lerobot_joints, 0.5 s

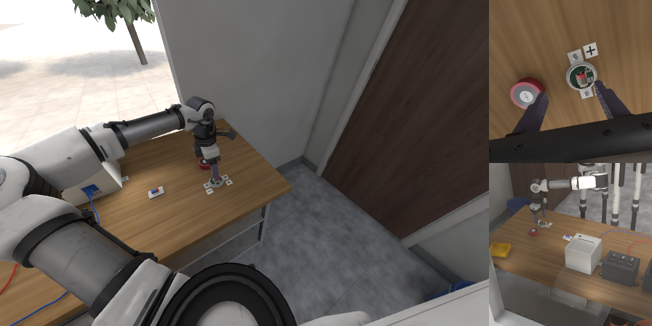R joints -59 111 88 113 -110 -84 -156, 685 2 61, 0 0 -100, -97 -23 0, 71. Torso joints 552. Base. Camera 250 -19 496, 69 -16 -70, -23 -97 0
{"j1.pos": -58.9, "j2.pos": 110.7, "j3.pos": 88.0, "j4.pos": 112.7, "j5.pos": -110.1, "j6.pos": -84.0, "j7.pos": -156.3, "grip.pos": 65, "t1.pos": 551.6, "forward.pos": 0.0, "left.pos": 0.0, "turn_left.pos": 0.0}

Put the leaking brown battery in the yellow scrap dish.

{"j1.pos": -60.6, "j2.pos": 111.4, "j3.pos": 87.0, "j4.pos": 116.5, "j5.pos": -111.3, "j6.pos": -83.3, "j7.pos": -163.3, "grip.pos": 23, "t1.pos": 551.7, "forward.pos": -0.2, "left.pos": 0.1, "turn_left.pos": 0.0}
